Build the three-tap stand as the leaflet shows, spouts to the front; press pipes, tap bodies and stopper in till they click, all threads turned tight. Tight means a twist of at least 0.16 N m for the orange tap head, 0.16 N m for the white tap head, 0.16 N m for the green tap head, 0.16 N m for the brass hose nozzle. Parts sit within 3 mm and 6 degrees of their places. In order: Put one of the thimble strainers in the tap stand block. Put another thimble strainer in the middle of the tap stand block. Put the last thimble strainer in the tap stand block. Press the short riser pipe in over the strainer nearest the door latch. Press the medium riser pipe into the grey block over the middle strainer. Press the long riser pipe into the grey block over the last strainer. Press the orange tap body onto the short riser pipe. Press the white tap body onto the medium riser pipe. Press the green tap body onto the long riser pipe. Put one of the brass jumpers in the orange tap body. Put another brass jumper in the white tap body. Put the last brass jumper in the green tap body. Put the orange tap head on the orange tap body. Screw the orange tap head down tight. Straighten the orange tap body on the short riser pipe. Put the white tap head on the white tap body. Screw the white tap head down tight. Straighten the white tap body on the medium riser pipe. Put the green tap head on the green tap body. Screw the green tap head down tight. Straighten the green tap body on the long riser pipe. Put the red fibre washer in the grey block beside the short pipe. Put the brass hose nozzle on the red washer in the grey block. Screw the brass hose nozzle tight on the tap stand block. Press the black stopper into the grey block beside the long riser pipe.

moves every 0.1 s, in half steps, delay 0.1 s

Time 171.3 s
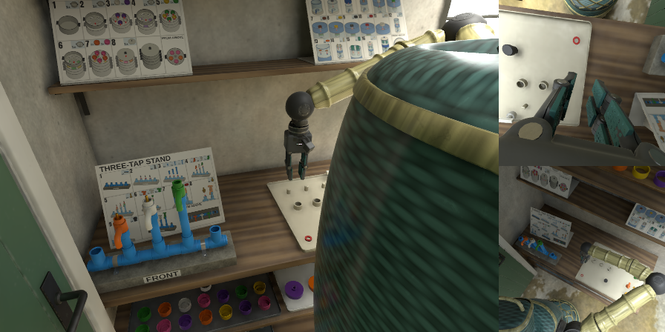C529 R536621454499600500400499496029e648519461

hold
hold
hold
hold
R498500498
hold
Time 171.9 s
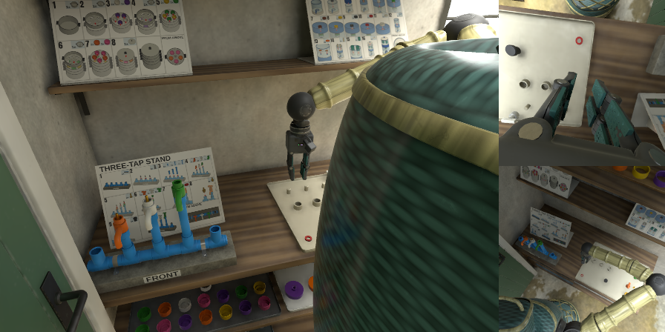C529 R537621454500600500400500496029e649519461

hold
hold
R496498498 B500500499
R492498498 B500500496
R490500498500498500500 B500500492
R488500498 B500500489
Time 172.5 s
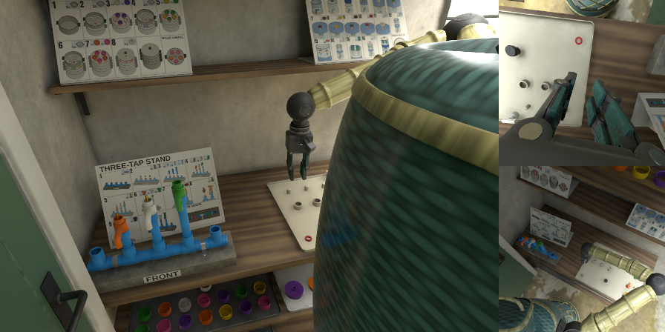C529 R537621454500600500400500496029e649519461

R484500496500498500500 B500500485
R478500496500496500500 B500500482
R474500494500494500500 B500500480
R468498494500494500500 B500500479
R464498494500494500500e466502512 B500500479
